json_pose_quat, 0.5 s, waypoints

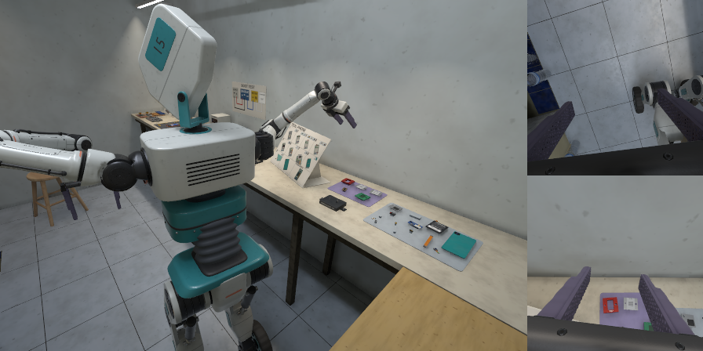R 105 -797 1156, -2 -77 -64, -100 2 0, 74. L 290 327 914, 0 0 -100, 0 -100 0, 128. Base. Camera -715 268 1446, 75 -51 -42, -55 -83 2
{"right": {"position": [0.105, -0.797, 1.156], "rotation": [0.303, 0.634, -0.647, 0.296], "gripper": 0.074}, "left": {"position": [0.290, 0.327, 0.914], "rotation": [0.001, -1.000, 0.000, 0.001], "gripper": 0.128}, "base": [0.000, 0.000, 0.000]}

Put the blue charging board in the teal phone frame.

{"left": {"rotation": [0.000, -1.000, 0.000, 0.000]}, "base": [-0.049, 0.006, -0.242]}
